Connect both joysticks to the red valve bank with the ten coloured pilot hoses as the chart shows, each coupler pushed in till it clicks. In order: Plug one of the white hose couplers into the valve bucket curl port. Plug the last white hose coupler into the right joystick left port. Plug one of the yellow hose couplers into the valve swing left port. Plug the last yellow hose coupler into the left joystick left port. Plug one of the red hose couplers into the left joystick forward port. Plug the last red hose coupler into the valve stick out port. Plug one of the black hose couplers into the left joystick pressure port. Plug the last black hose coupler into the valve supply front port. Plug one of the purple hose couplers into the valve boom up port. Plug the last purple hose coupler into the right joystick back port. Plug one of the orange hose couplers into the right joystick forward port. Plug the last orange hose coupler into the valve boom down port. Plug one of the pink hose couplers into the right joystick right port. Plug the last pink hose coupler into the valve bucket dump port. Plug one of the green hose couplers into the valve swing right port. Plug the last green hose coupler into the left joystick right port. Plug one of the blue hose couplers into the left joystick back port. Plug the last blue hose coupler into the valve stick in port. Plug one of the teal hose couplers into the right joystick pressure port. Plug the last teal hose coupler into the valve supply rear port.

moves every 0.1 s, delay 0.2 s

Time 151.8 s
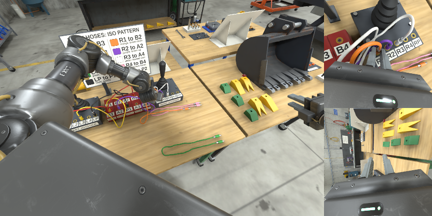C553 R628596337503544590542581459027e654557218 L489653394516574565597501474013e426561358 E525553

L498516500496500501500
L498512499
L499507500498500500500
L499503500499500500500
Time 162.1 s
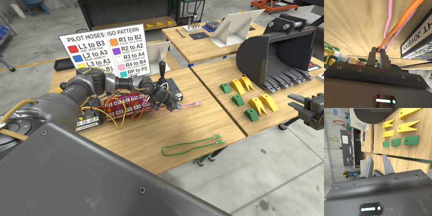C553 R628596337503544590542581459027e654557217 L528659374565575515486492599013e423584351 E525553

L448448495533520518500e463458499
L444452496533520520500e465457496
L439459499532521523500e463462492
L434466502531521526500
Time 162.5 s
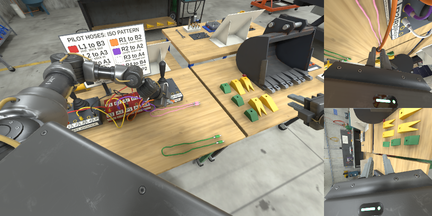C553 R628596337503544590542581459027e654557217 L512640371557576531512455589013e409569352 E525553

L429477506529520528500
L425486509528519530500
L423495512524518531500
L423502514521517531500
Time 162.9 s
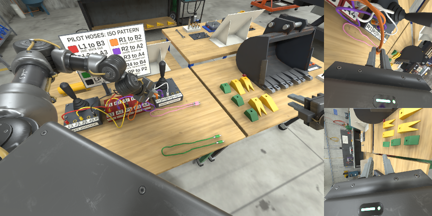C553 R628596337503544590542581459027e654557217 L488625371545575549550434556013e394556347 E525553

L424507515518516531500
L425511515516515531500
L427515516514513530500
L431519516511512529500
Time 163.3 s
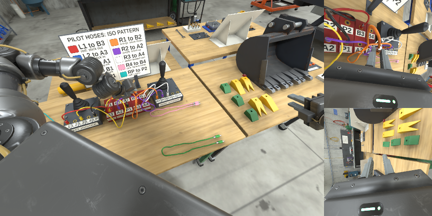C553 R628596337503544590542581459027e654557217 L456623376526572564587454517013e375556332 E525553

L443526517508509524500
L456534518506507519500
L474542518504504512500
L488543517502503506500e512515514
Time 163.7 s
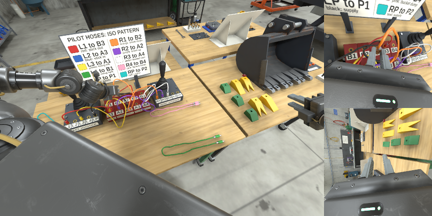C553 R628596337503544590542581459027e654557217 L430631382510569572599488497013e363555317 E525553

L497536513
L500523509
L501512503
L501505501
